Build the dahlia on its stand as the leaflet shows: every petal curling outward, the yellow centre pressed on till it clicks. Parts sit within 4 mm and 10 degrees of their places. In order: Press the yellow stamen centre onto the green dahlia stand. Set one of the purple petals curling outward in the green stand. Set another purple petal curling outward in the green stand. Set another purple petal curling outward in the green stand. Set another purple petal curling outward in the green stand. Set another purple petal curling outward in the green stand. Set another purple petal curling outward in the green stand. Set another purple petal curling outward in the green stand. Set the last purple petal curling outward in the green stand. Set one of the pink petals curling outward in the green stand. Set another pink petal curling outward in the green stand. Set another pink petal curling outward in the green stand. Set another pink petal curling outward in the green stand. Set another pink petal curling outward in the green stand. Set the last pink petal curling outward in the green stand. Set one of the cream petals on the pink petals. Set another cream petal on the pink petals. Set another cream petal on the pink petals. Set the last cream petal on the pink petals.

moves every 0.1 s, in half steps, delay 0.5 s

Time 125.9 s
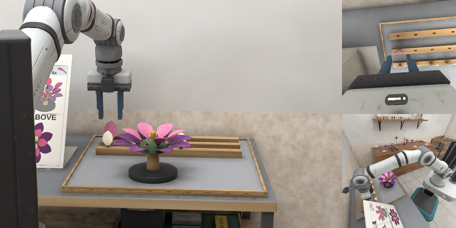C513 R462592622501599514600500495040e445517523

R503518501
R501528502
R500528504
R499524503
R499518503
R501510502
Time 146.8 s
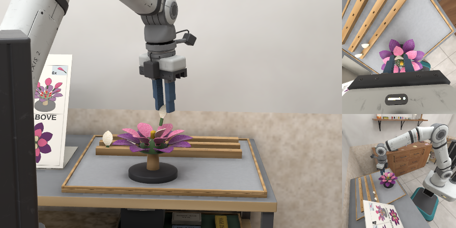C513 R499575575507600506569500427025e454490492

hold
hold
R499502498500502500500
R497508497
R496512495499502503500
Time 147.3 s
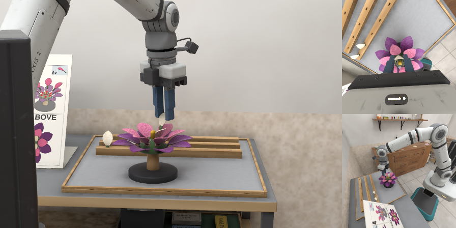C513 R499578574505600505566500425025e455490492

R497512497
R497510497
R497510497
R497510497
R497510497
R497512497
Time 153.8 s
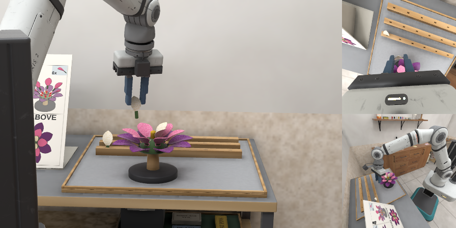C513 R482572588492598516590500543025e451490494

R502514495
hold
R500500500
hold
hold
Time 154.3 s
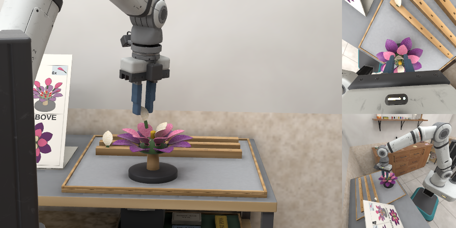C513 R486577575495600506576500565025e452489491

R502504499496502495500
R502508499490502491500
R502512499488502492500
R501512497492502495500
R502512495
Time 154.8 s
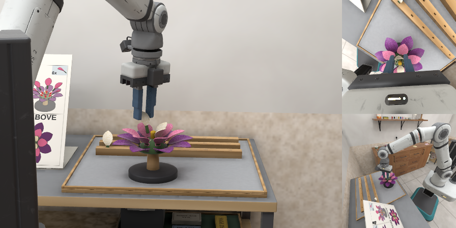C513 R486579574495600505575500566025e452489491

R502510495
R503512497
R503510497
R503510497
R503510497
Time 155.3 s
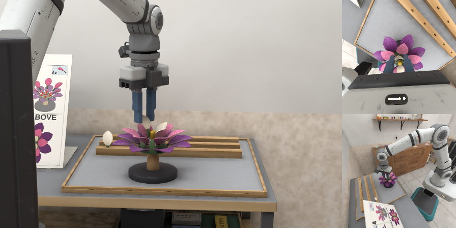C513 R487581574500600499576501565025e451490494

R503510497
hold
hold
R500500500500500500510
R500500500500500500505
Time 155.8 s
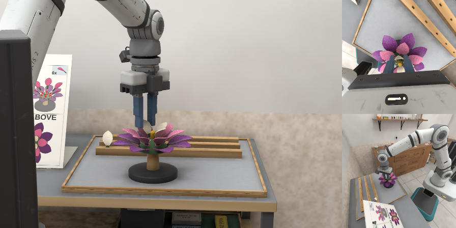C513 R488584573500600499576501565025e452491494

hold
hold
hold
R500486500
R498470501500502500500
R481466522506512504500
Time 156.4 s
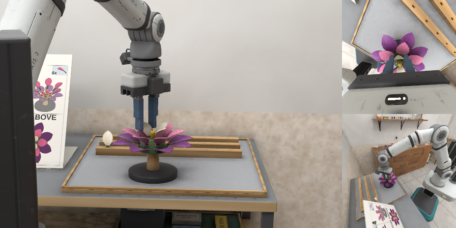C513 R488585573500600499576501565030e452491494

R460478547512526508500
R440502572518542513500
R432520586524554512500
R427532590528562513500
R427540590531566509500
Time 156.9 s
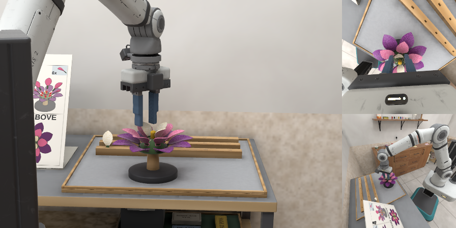C513 R488581573500600499577501564030e452490493

R434544581529560508500
R443544571525548503500
R462540553518534502500
R476534537513522499500
R489522517
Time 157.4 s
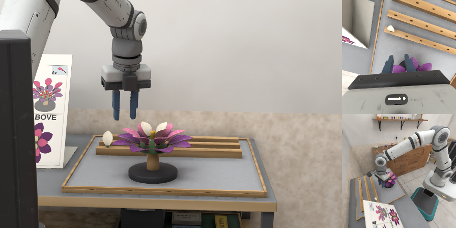C513 R472584592495598519596500527030e448492497

R496510506504504500500
hold
R500498500500500500500
hold
R500500500
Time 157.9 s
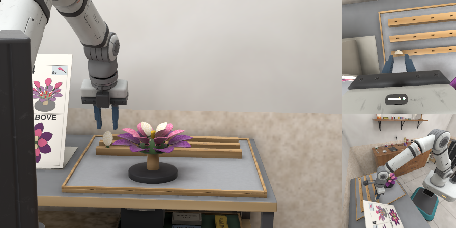C513 R461594607502593535600500494030e443496504

R502502499500500500506
R501512504
R501520508
R500526511
R500526511
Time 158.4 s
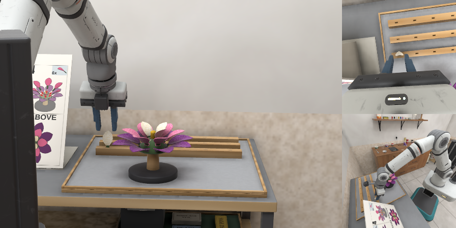C513 R461594607502593536600500494030e442496504

R501522508
R500516504
R501508502
hold
hold
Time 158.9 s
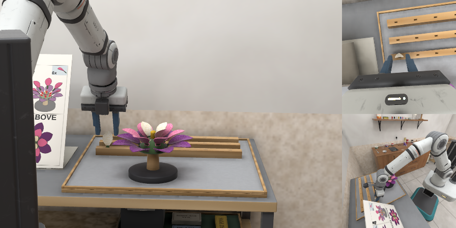C513 R462599609502593536600500493036e443499507

hold
R500498500500500500485
hold
hold
hold
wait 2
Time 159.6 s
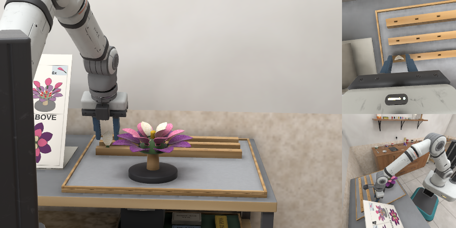C513 R462601609502593536600500493036e443500509

R500492500
R500476500
R502456495500492500500
R507438485497472499500
R512432470494448500500
R519432454491428499500
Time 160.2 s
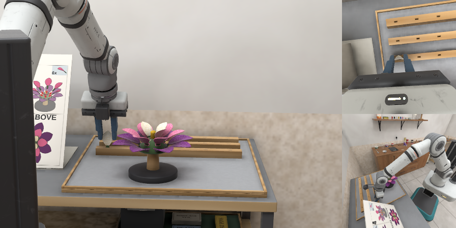C513 R462601610502593536600500493025e443500509

R525438441489416498500
R527444436489410493500
R529454436491408493500
R529460436490408491500
R531466435492408490500
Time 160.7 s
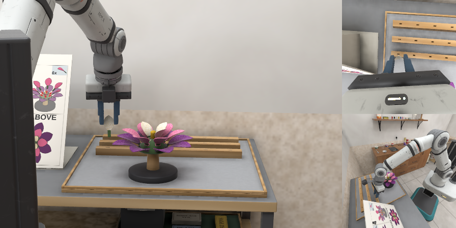C513 R464587604492594532597500524025e446495502

R531468435493406488500
R532474432496406489500
R533478430498406488500
R536486426499408487500
R540492425501410487500
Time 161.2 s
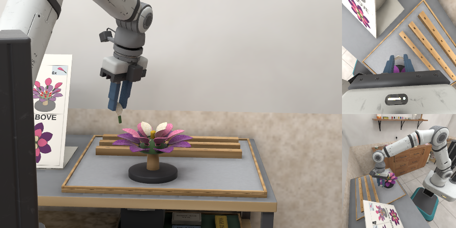C513 R470576590480597514558500581025e450492497

R539508429502416489500
R536526443503428490500
R529538463503444492500
R519540482502460495500
R509530496501474497500
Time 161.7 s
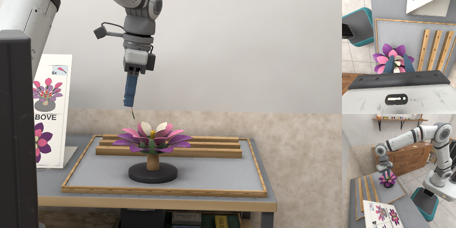C513 R478570572486599498482500598025e450489491

R503516501
hold
R500500500
hold
hold
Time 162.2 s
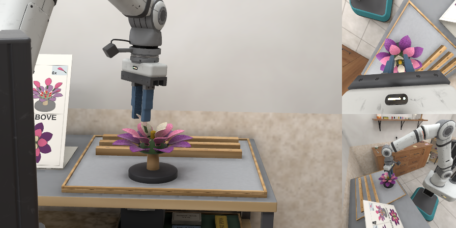C513 R486578562495600495435501576025e450486486

R500504500
R501508502501502497500
R503512503500502496500
R503510503
R503510503
R503510503
R503510503
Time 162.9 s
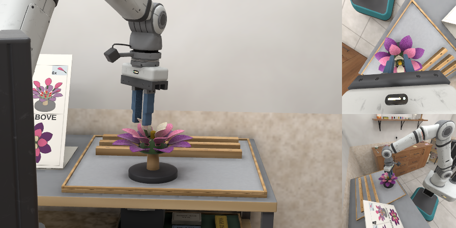C513 R486579562495600495434500575025e451486486

R503510503
R503512503
R503512501
R501508502
hold
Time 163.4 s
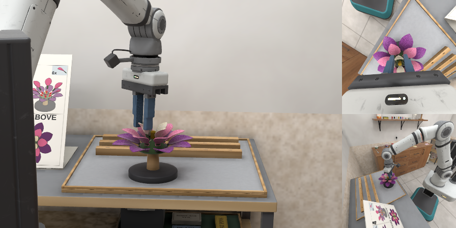C513 R487582563497600495435502576026e451487488

R500500500
hold
hold
R500500500500500500510
R500500500500500500505
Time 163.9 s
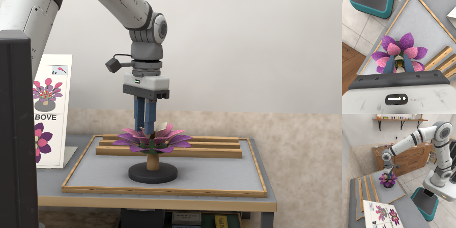C513 R487584563497600495435502576025e452488489

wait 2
R500496500
R500482500
R501466502
R503444501
R503428501
R501410502502500499500
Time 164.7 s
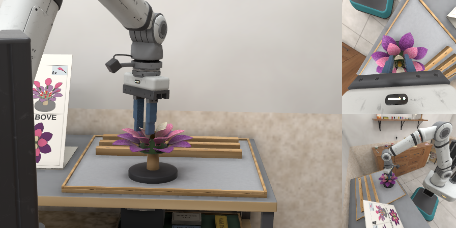C513 R487584563497600495435502576030e452488489

R501402502
R501406502504500499500
R500420500
R500440500
R500458500
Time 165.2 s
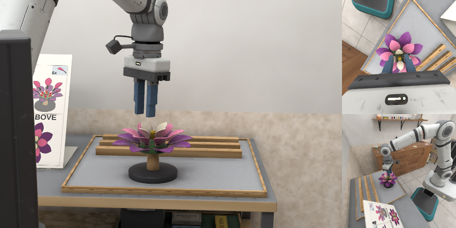C513 R488570564497600496435501576030e450485485

R500480500499500498500
hold
hold
hold
hold
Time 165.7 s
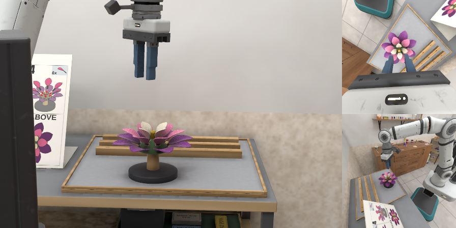C513 R488551564498600497435501576030e448483481

hold
hold
hold
hold
hold
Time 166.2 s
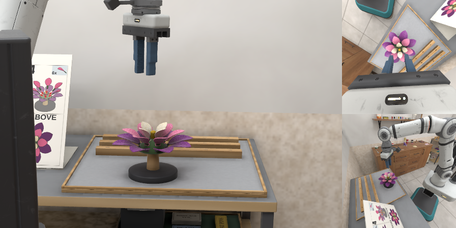C513 R488551564499600497435501576030e448483481

hold
hold
hold
hold
hold
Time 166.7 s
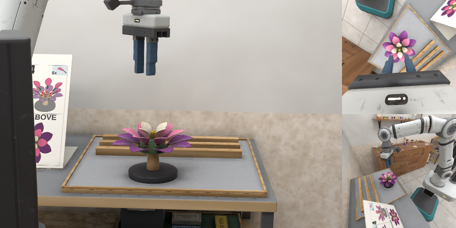C513 R487551564499600497435501576030e448483481

done
